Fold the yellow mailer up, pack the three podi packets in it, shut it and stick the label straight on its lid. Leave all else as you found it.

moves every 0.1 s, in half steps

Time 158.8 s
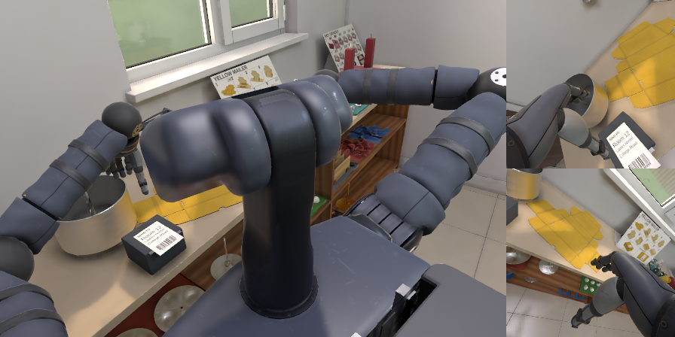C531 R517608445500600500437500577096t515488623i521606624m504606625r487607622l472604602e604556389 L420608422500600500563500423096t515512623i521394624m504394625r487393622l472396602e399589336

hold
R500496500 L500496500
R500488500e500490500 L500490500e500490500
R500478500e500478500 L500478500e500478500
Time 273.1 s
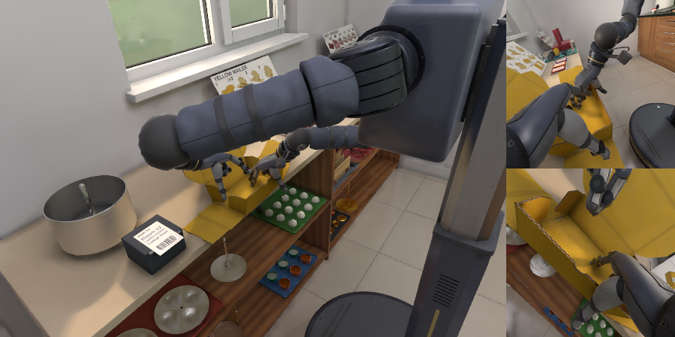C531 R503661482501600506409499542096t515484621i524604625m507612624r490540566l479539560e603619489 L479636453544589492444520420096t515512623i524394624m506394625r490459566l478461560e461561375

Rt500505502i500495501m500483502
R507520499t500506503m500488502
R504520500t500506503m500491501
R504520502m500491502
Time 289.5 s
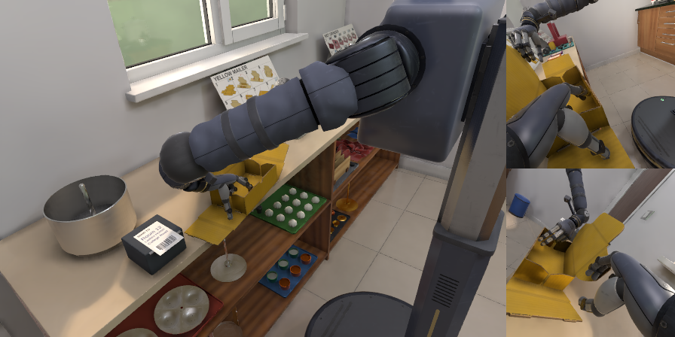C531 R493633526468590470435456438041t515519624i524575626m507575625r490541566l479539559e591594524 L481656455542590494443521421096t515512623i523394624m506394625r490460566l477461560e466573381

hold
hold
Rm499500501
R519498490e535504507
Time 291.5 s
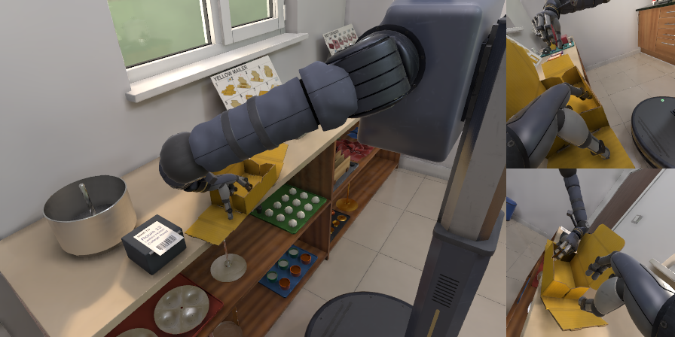C531 R510626513461587469430450450042t515519624i524575626m506575626r490541566l479539559e620598523 L481656455543590494443521420096t515512623i523401626m506394625r490460566l478462560e466573381

R439478435490524506500 Ll498500500
R440482434490524506500 Li502500500
R440490434492524507500 Li502499499
R442496430493524508500
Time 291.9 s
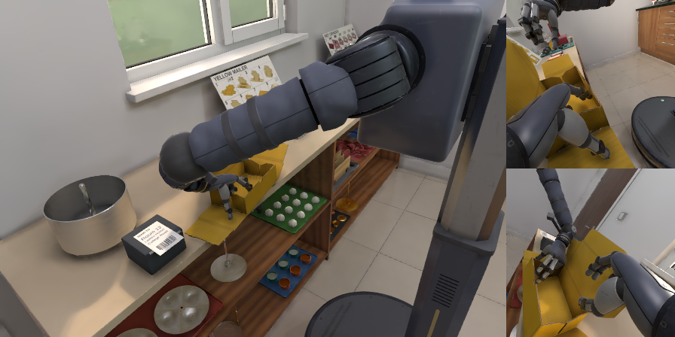C531 R497622498452582471424444467042t515519624i524575626m506575626r490541566l479539559e616603518 L481656455542590494443521420096t515512623i523401626m506394625r490460566l477462560e466573381

R444498427495524509500
R444502427496526507500 Li501502501
R444504427496526507500e463562400
R446500439496522507500 Li501503501
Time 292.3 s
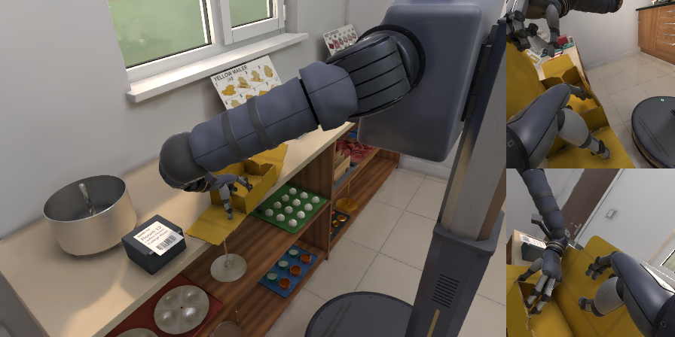C531 R486622484443579477423439481042t515519624i524575626m506575626r490541566l479539559e608613504 L481656455542590494443521420096t515512623i523401626m506394625r490460566l477461560e466573381

R458500473498512504500 Li501502501
R469498503500504500500 Li501501500
R473496517
R473496517 Li502499499
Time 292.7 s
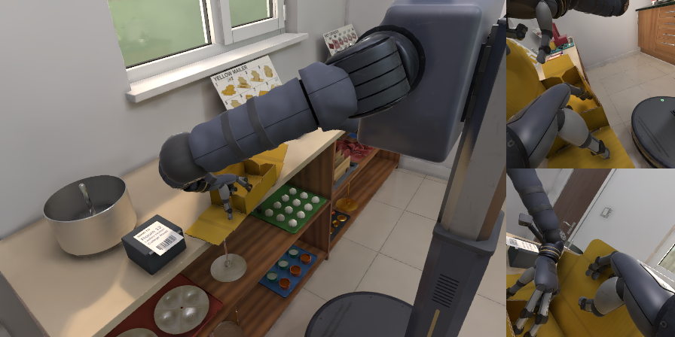C531 R477621480440577480423437488042t515519624i524575626m506575626r490541566l479539559e602615498 L481656455542590494443521420096t515512623i523403626m506394625r490460566l477461560e466573381

R472498514
R472502514 Li502498500
R472502514 Li501499500
R474502515m501500500 Ll499501501
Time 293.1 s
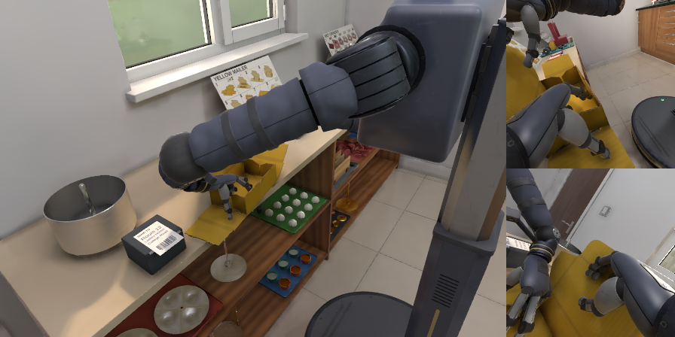C531 R472620483440577480423437488041t515519624i524575626m506575625r490541566l479539559e596613500 L481656455542590494443521420096t515512623i523402626m506394625r490460566l477461559e466573381

R474504515 Li501500500
R474506515m500501500 Li501501501
R475506513m500502500
R474508515m499503500 Li501499500
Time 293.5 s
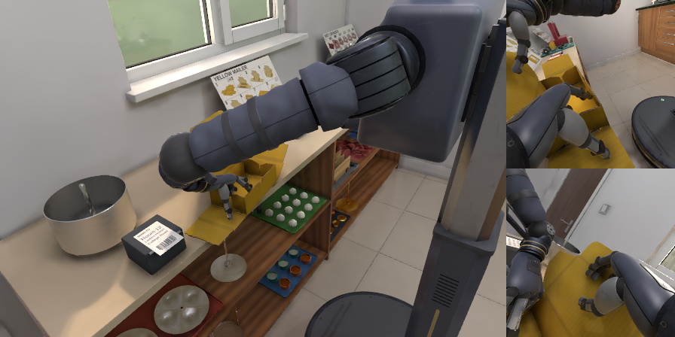C531 R467621486440577480423437488040t515519624i524575626m507573625r490541566l479539559e592611502 L481655455542591494443521420096t515512623i523402627m506394625r490460566l478462559e466573381

R467512519 Li501498499
R466516520500502500500m499504501 Li501497499
R477512513m500504501 Li501495498r501499503
R500504500m500504501 Li501492497
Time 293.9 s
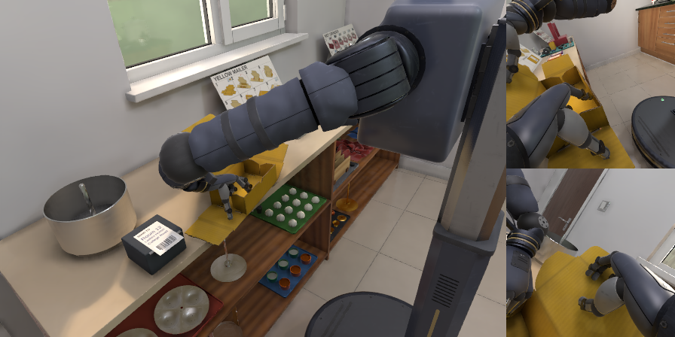C531 R461623489439577480423437489041t515518624i524575626m506574625r490541566l479539559e587609504 L481655455542590494443521420096t515512623i524403627m506394625r490460566l478462559e466573381

R536496479m500504501 Li501491497r500499502l498500502
R565494465m500504501 Li501490496
R577492462 Li501489496
R578494478499496497500m500500501 Li502490496r500501502
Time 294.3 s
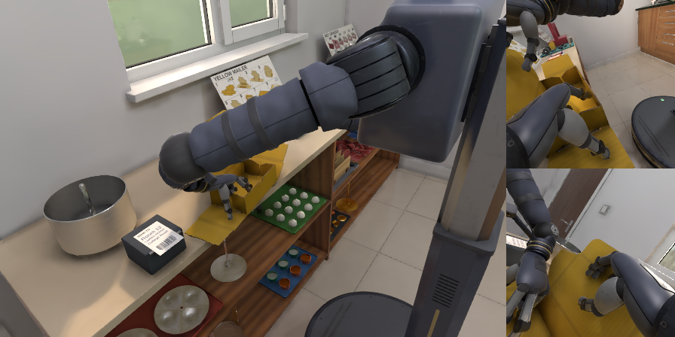C531 R471622484439577481424437489043t515518624i524575626m506578626r490541566l479539559e598614500 L481656455542590494443521420096t515512623i523399626m506394625r490459566l477462560e466573381

R578502520498492495500m500498500 Li502490496r500501503
R576506557499488493500m500497500e573460576
R575508575498486492500e570446585
R574508578498486492500e566442576 Lr500501503
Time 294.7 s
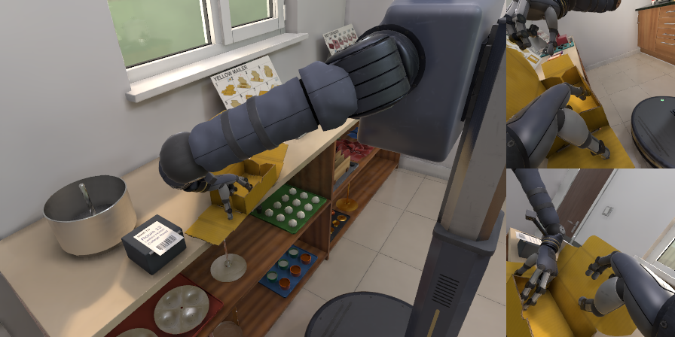C531 R491622492444579476422440483042t515518624i524575626m506576626r490541566l479539559e614607513 L481656455542590494443521420096t515512623i523393624m506394625r490459566l477462560e466573381

R573510576499486490500e561450556 Lr500502503
R573514576499486493500
R573520576498488495500
R572524573497488494500 Ll499501500
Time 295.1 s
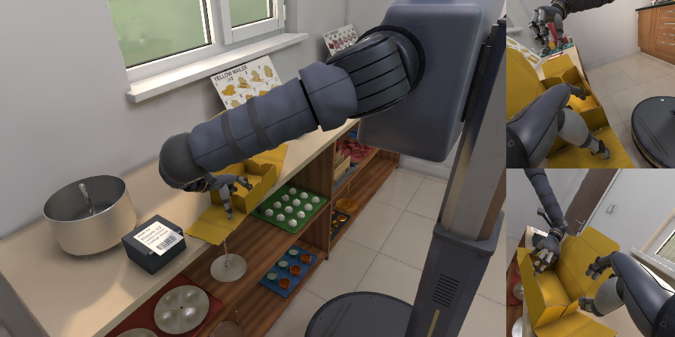C531 R508625509451582471421444476042t515518624i524575626m506575626r490541566l479539559e628599521 L481656455542590494443521420096t515512623i524393624m506394625r490460566l477462561e466573381

R571528570497488494500 Li502496498
R568532571498490495500
R566538572500492496500 Ll499500500
R560544574500494496500 Li502497499r500500503
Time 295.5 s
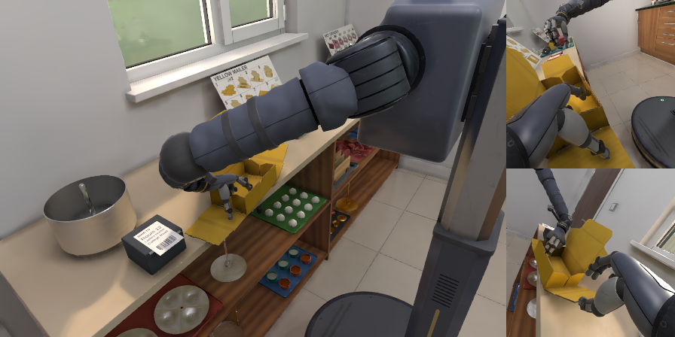C531 R524632524456583466421446471042t515518624i524575626m506575626r490541566l479539559e635596521 L481656455542590494443521420096t515512623i524393624m506394625r490461565l477462560e466573381

R553554574499498497500
R535566565
R501584539e455522494
R477584517e442524494
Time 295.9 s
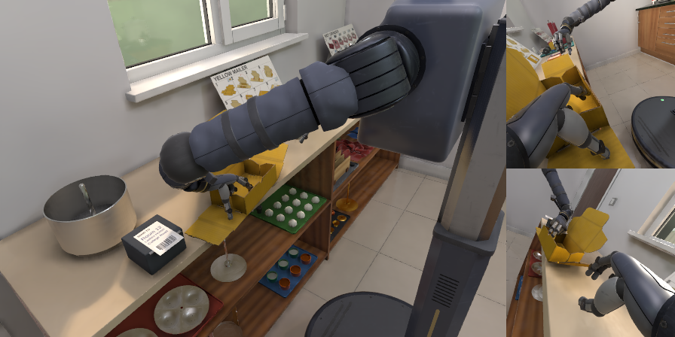C531 R532646537456583465421446470042t515518624i524575626m506575626r490541566l479539559e631599519 L481656455542590494443521420096t515512623i524392623m506394625r490461565l478462560e466573381

R479550505 Li502499500
R493514501
Li502500500
Lr500500503
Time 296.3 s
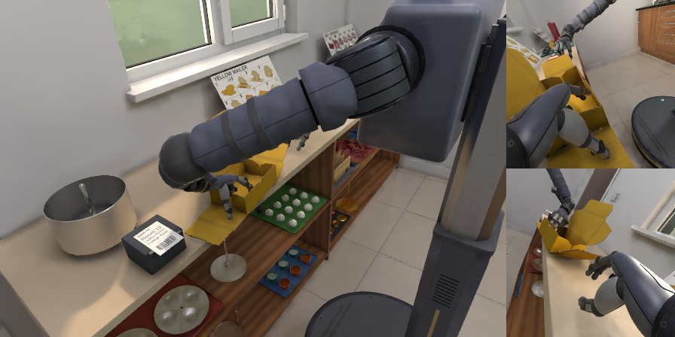C531 R530652538457583465421446470042t515518624i524575626m506575626r490541566l479539559e626601519 L481656455542590494443521420096t515512623i524392623m506394625r490461565l478462560e466573381

Li502501501
R496502498 Lr500499503l498500500
R481504481 Li502502501
R459504455
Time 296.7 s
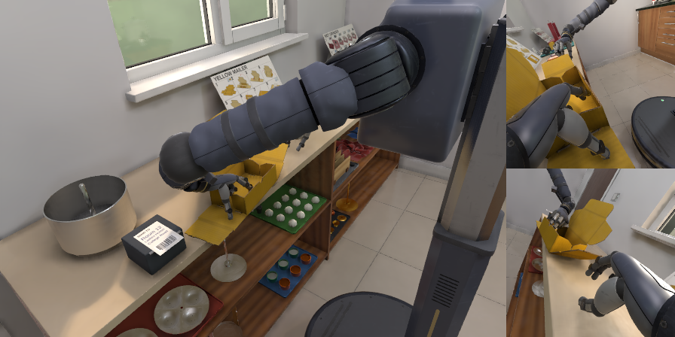C531 R528653536457583466421447470042t515518624i524575626m506575626r490541566l479539559e626602518 L481656455542590494443521420096t515512623i524393624m506394625r490460565l477461560e466573381

R454494446502494496500
R462478452503488495500
R470466459506486494500 Li502502501r500500504
R474464461507486495500
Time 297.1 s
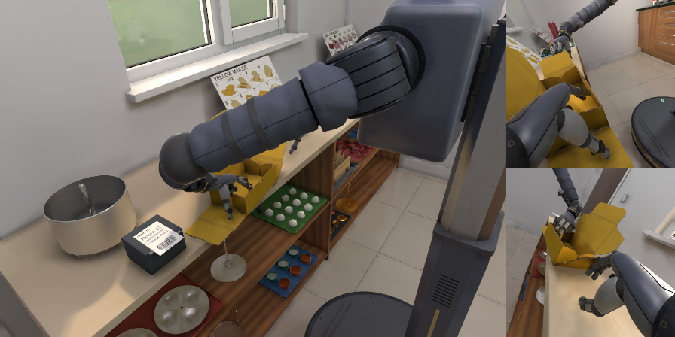C531 R520649525462586465422450463042t515518624i524575626m506575626r490541566l479539559e623602519 L481656455543590494444521420096t515512623i524393624m506394625r490460566l477461560e466573381

R474464461508486498500
R472466460508486498500
R469468461509482500500 Li502503501r500501503l499501501
R466474461508474502500e460490515
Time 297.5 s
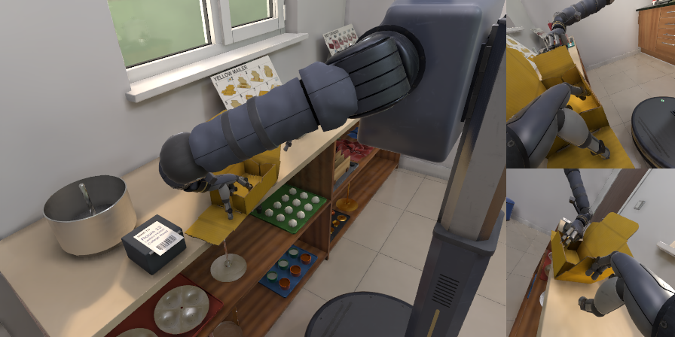C531 R515641517467588466426454451041t515518624i523575626m506575626r490541566l479539559e619600521 L481656455543590494444521420096t515512623i524393624m506394625r490460566l477461560e466573381

R463480459508468502500m500500499
R462482461508466502500
R471488473505476503500
R488496489502490501500 Lr501501503
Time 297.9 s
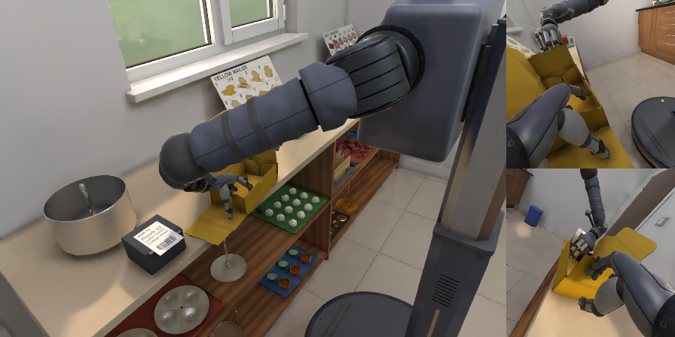C531 R508637509473590465440456433041t515518624i523575626m506574625r490541566l479539559e608599523 L481656455543590494444521420096t515512623i524394624m506394625r490460566l478462560e466573381

R496500498
Rm500502501
hold
Lr500500503
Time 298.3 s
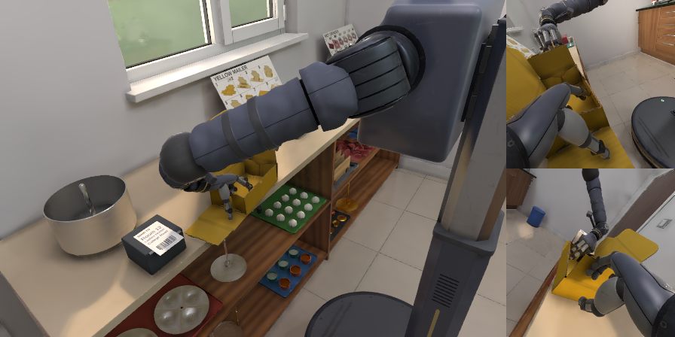C531 R508637509473590464441456433042t515518624i523575626m506575625r490541566l479539559e607599523 L481656455543590494444521420096t515512623i524394624m506394625r491460566l478462560e466573381

R485506490502492501500 Ll498500500
R471516478504480502500 Lr499500503
R463520468504472502500m500501500
R460522465504472502500
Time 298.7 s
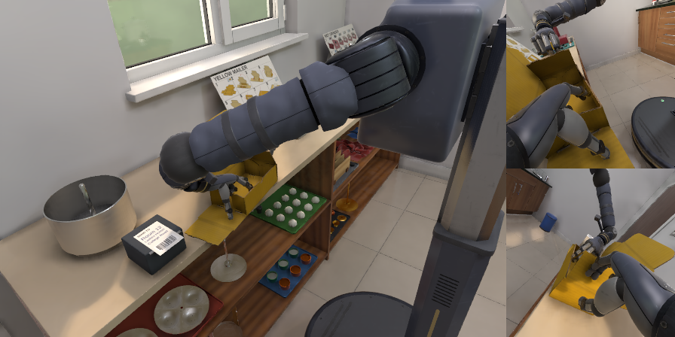C531 R503640504477590462452456424040t515518624i523573625m506575625r490541566l479539559e598599522 L481656455543590494444521420096t515512623i524394624m506394625r490460566l477462560e466573381

R465526463507480499500
R470532463513490493500i500503500
R479534471520498488500i500504500 Li501502500
R488532484525500487500i500502500
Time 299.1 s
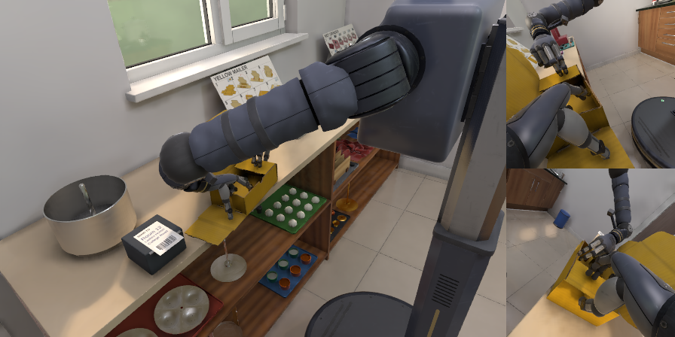C531 R498646497485595471456467416042t515518624i523576625m506575625r490541566l479539559e589598519 L481656455543590494444521420096t515512623i524395624m506394625r490460566l477462560e466573381

R496528498531500485500i501500500m500502501
R502528505532500483500i500499500 Li501502501
R502522508523502487500 Li501504501
Li501505502r500500504
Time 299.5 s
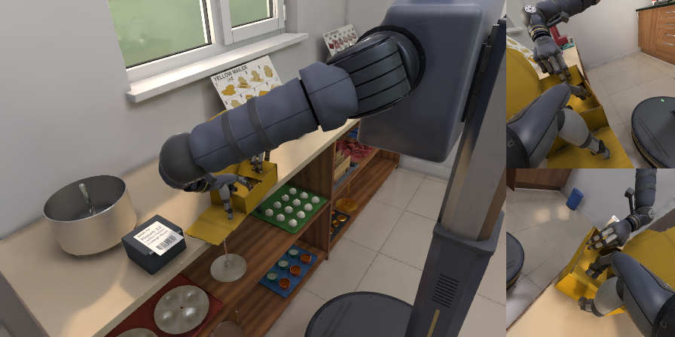C531 R499650498494599489453487412043t515518624i524576625m506577626r490541566l479539559e587596520 L481655455543590494443521420096t515512623i524397625m506394625r490460565l477462560e466573381

Rm500499500 Li501507502
hold
Rt500501500i500500501 Li501505501
R495504504501500498500t500505500 Li501504501
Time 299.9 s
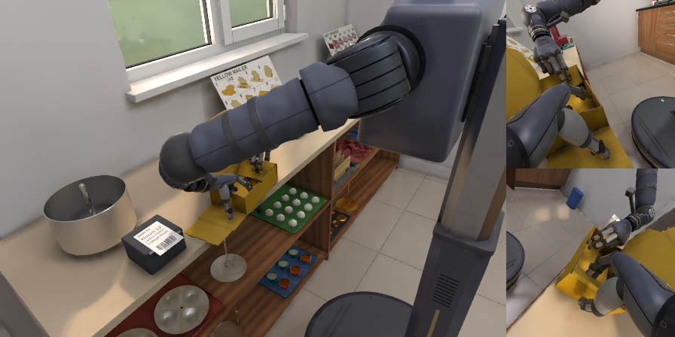C531 R499650498494599489453488412043t515519624i524576625m506577626r490541566l479539559e587596520 L481655455543590494443521420096t515512623i524401626m506394625r490460565l477462560e466573381

R492502507504500497500i500501500 Li500504501r501499504
R489502508506500497500i500499499 Li500504501
R488502509506500497500t500504500 Li500502501
R491504509507500495500i500499500 Lr500500504
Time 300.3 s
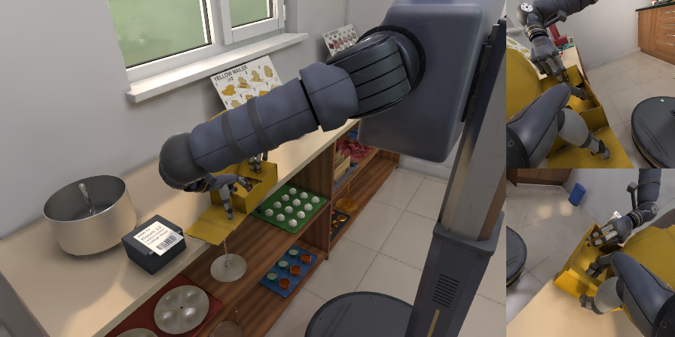C531 R497650500496600493453492412039t515524624i524577625m506578626r490541566l479539559e585595520 L481655455543590494443521420096t515512623i523405627m506394625r491459565l477462560e466573381

R495508509507500495500t500503500 Li501499499
R499508506509500496500t500503500i499500500 Li501497499
R499508506509500496500t500503500m500499500 Li501495498
R499508506507500495500t500503500 Li501492497r499501504
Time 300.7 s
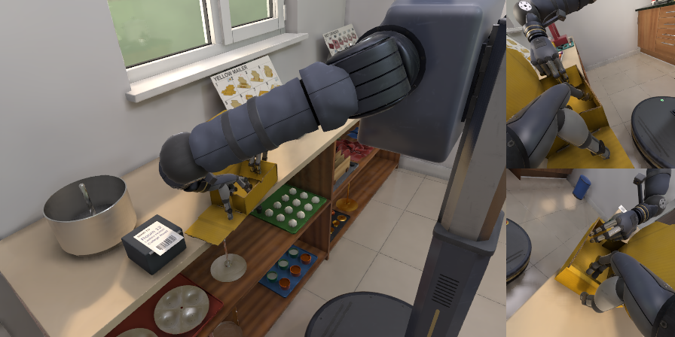C531 R497651501500600500453499412035t515528624i523578625m507578626r490541566l479539559e583594521 L481655455542590494443521420096t515512623i523405627m506394625r491459565l477462560e466573381

R500508504506500497500t500503500 Li501490497
R500506504506500497500t500503500i501500500e499492506 Li501488496
R500506504505500496500t500503500 Li501488496r500501505
R498508504505500496500 Li501489496
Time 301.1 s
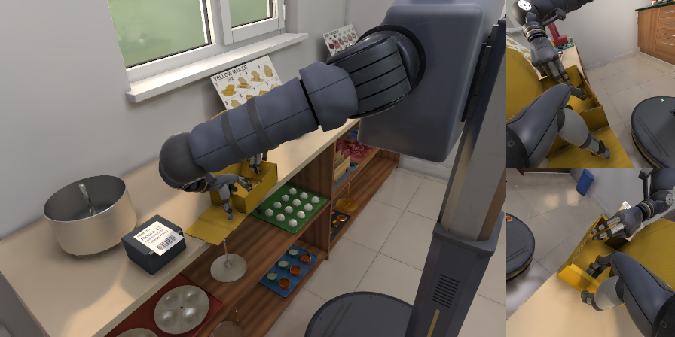C531 R498652502502600504453504412032t515531624i524579625m507578626r490541566l479539559e582593521 L481655455542590494443521420096t515512623i524397625m506394625r490460566l477462560e466573381

R499508502506500497500t500502500 Li501491496
Rt500502500 Li501493497
hold
Rt499502500
Rt499502500
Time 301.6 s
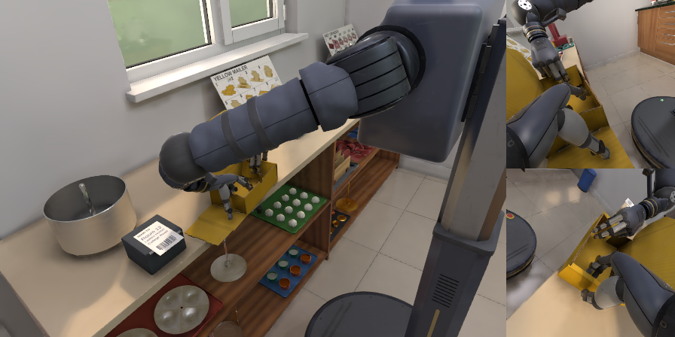C531 R498653502503600506453507412030t515534624i524579625m506578626r490541566l479539559e582593521 L481655455542590494443521421096t515512623i524393624m506394625r490460566l477462560e466573381

Rt500502500 Lr501500504
Rt500503500
Li500496498
Rt500502500
Rt500503500
Li501496499
Rt500503500 Li500499500
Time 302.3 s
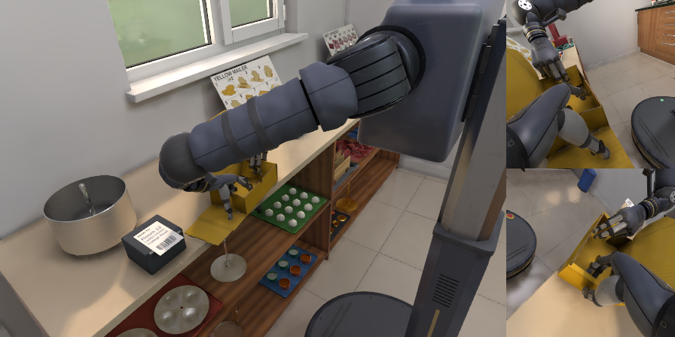C531 R498653502503600506453507412025t515538624i524579625m506578626r490541566l479539559e582593521 L481655455542590494443521421096t515512623i524393624m506394625r491460566l477462560e466573381

Rt500505498i499496500m500495499 Li500501500r499501504
Rt502517493i499490499m500489497r500500498l500500498 Li500503501l499501500
Rt503527486i498484497m499484495r500500497l501500497
Rt504528485i499485497m499485495 Lr500500504
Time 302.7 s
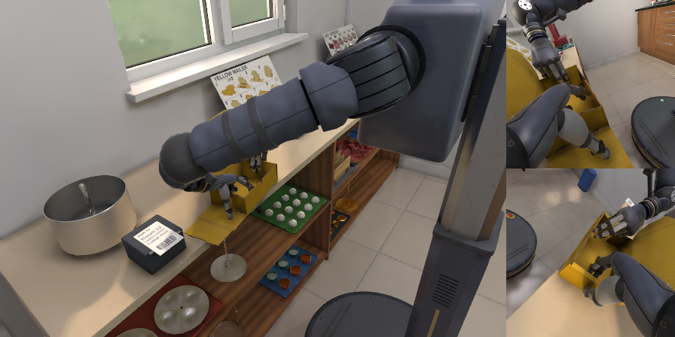C531 R498653502503600506453507412015t515542623i523572625m506571624r490541564l479539558e582593521 L481655455542590494443521421096t515512623i523394624m506394625r490461565l477462560e466573381

Rt504528486i499489498m499489497r500500497l501501497
Rt504527486m500494499r500500497
Rt503527486r500500497l500500498
Rt503525488r500501497l500500498
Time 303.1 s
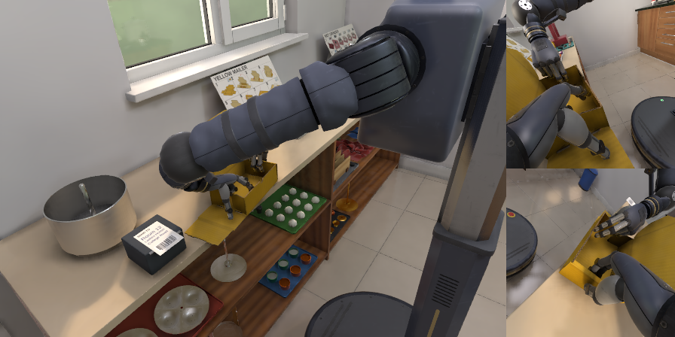C531 R499653503503600507454508412004t516545622i523565624m506564623r490542561l479540555e582592522 L481655455542590494443521421096t515512623i523394624m506394625r490461565l476462560e466573381

R494508494495502502500t502520491i500498500m500498500l500500498 Ll499500501
R495518497492502502500t501517493i500499500m500500501r500501497l500501498
R496528498492500502500t501515494i500501500m500501501l500501498
R496538498492500502500t501514495i500499500m500499500r500500498
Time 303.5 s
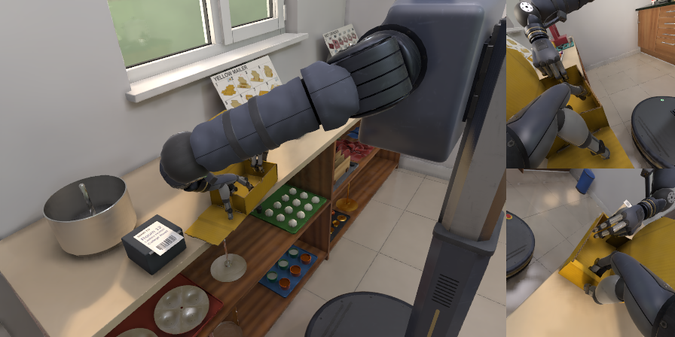C531 R498653503501600504453504412005t516545623i523565624m506565623r490544558l479540553e583593521 L481655455542590494443521420096t515512623i523394624m506394625r490460566l476462560e466573382

R497540501493502501500t501514494i500499500l500501499
R501538503495502497500t501514494i500499500m500499499r500499499 Lr500500504l499500500
Ri500501500
Rm500501500
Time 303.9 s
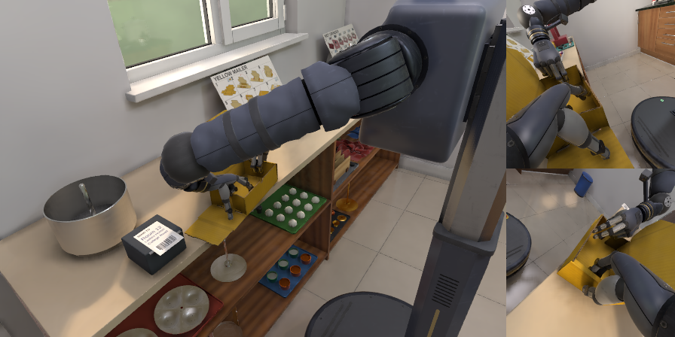C531 R498654503497600502454500411009t516541624i523565624m506564623r490544556l478542551e584594521 L481655455543590494443521420096t515512623i523394624m506394625r490460566l476462560e466573382

Rt500515494
Rt500517494
R503534504t502526488i499495498m500495498r500499501 Lr501500503
Rt503531484i499492497m500493497
Rt503532484i499491498m500492497
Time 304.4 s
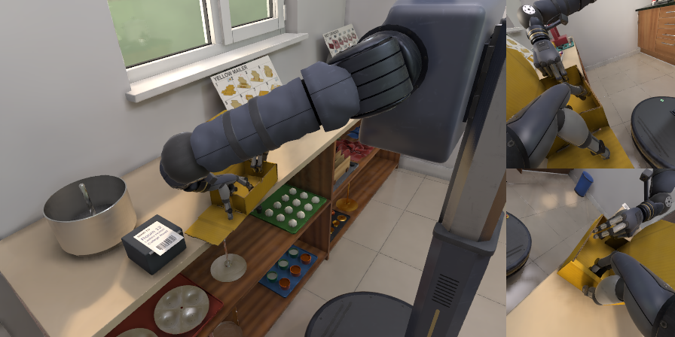C531 R498654503497600502454500411007t516541624i522563623m506563622r490544556l478542551e584594521 L481655455542590494443521420096t515512623i523394624m506394625r491460566l476462560e466573382

R501534503i500494499r500499500
Ll500500499
R494504503500500500500 L494504503500500500500
Rt503532484i499494498 Lr499500503
Rt502529485
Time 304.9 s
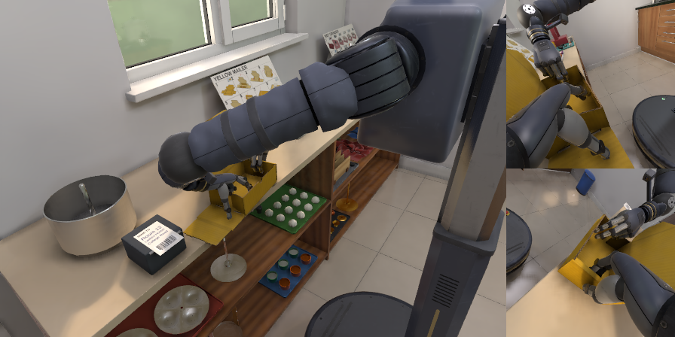C531 R497654503496600504455502410004t517544624i523563624m506562622r490544556l478542551e584594521 L480655455541591494443521421096t515512623i524394624m506394625r491460568l476462559e465572381

Ri499493498 L501506498497500496500
Ll501499501
R500510500495502497500 L504508497r500501500
R504522500489504494500m499493497 L507514492497500496500r500500499
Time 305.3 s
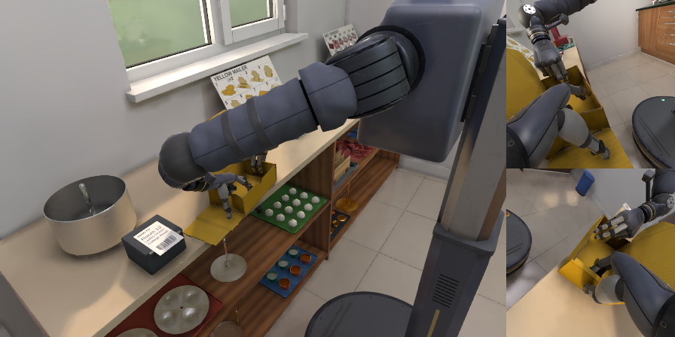C531 R497654503496600503455501411004t517544624i523563624m506562622r490544556l478542551e584594521 L480655455542590494443521420096t515512623i524394624m506394625r490460568l477461560e466573382

R509534500486508492500 L510522485496502495500
R509536500t503530484m500495498 L510522485
R510536503493504492500
hold
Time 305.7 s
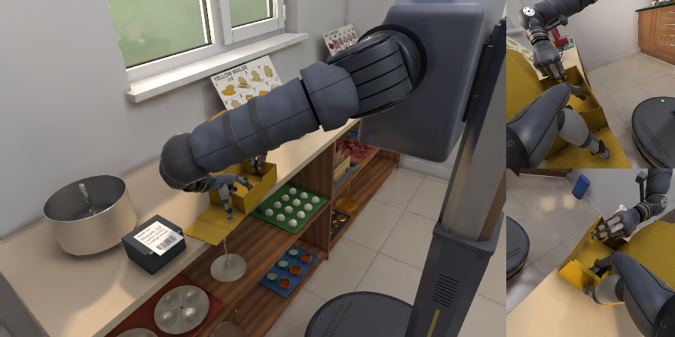C531 R497654503496600499454498411004t516542624i523561623m506561622r490544556l478542551e583594520 L481655455543590494443522420096t515512623i522393624m506394625r490459565l478461560e466573382

Li502501501
Li502502501r501501502l500501501
Li503502501
R510538503
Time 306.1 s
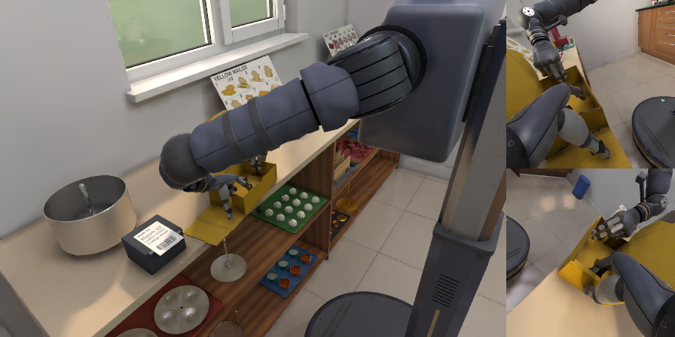C531 R497654503496600499454498411004t516542624i523561623m506561622r490544556l478542551e583594520 L481655455542590494443522420096t515512623i523394624m506394625r490459565l478461560e466573382

R510540503 Lr500502503
R510542503 Ll499500501
R510544503 Li503502501
R510546503 Lr500501504
hold
R510548503 Li504502501
Ll499500500
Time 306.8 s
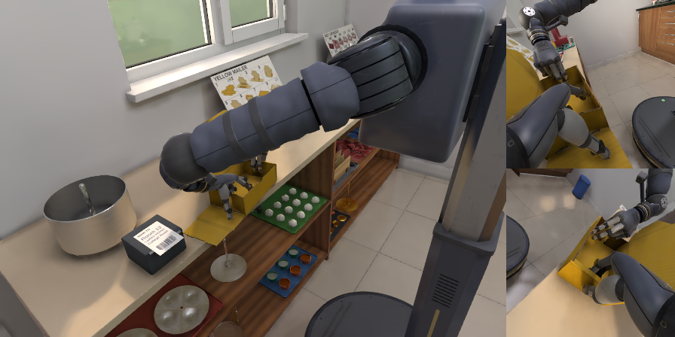C531 R497654503496600499454497411004t516542624i523561623m506561622r490544556l478542551e583594520 L481655455542590494444521420096t515512623i523394624m506394625r490461566l477462560e466573382

hold
Lr499500503
R510546503
R508540502495504488500
R508532502498506487500
R506524501499506488500 Li504502501
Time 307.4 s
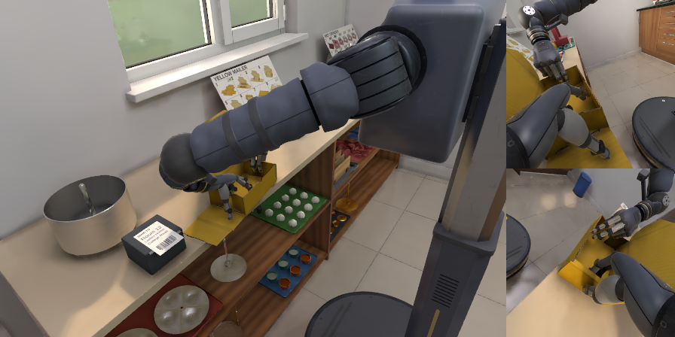C531 R497654503498600501453500412004t516542624i523561623m506561622r490544556l478542551e583594520 L481655455543590495444522420096t515512623i523394624m506394625r489460565l477461560e466573381

R505516498499504488500 Li505502501
R504508497499504488500m499495498 Lr501500503
R502500496500504491500 Ll499501500
Lr501500504
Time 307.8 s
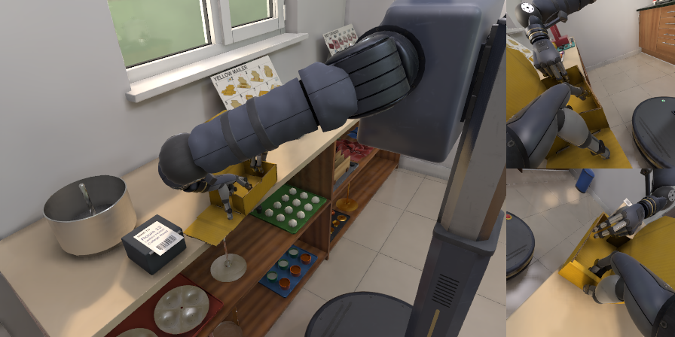C531 R498654502502600505452505412004t516543624i523563624m506562622r490544555l478542551e583593521 L481655455543590495444522420096t515512623i524395625m506394625r490460565l477462560e466573381

R498500499
Li504501500
R497500501494502499500
R498500504485502503500 Li504500500r500499503l499500501
R499498506477502508500 Li503499500
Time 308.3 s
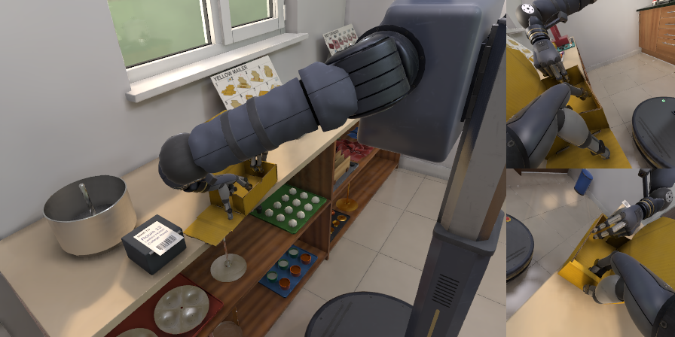C531 R498653502502600502452503412004t516543624i523563624m506562622r490544556l478542551e583594521 L481655455543590495444522420096t515512623i524396625m506394625r491460566l477462559e466573381

R501498507471502512500
R501498507473502513500t503530484 Li503499500r499500503
R500502504487502502500
R496504503504502493500m500493496
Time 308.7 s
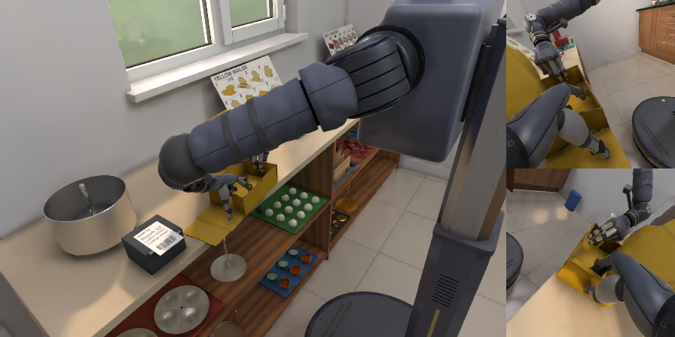C531 R498653502494599487453485413004t516543624i523563624m506562623r490544557l478542551e585596520 L481655455542590495444522420096t515512623i524395625m506394625r490460566l477462560e466573381

R496506500512502491500t503532485i499490497m500490496
R496508498512502491500 Li503499500r500501503l499500500
R496510498507502492500 Li503498499
hold
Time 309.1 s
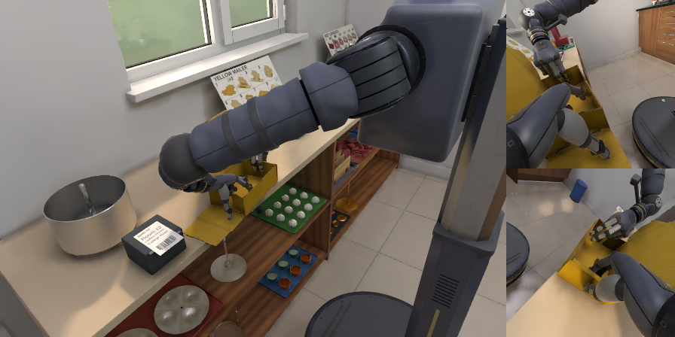C531 R498653503498600495452494412004t516545624i523563624m506563623r490543556l478542551e584595520 L481655455542590495444522420096t515512623i524395625m506394625r490460566l477462560e466573381

Lr501501502
Li502499500
Rt502528486i499491497m500491496 Li502499500
R497520501500502496500t501524489i499493498m500493497 Ll499500501
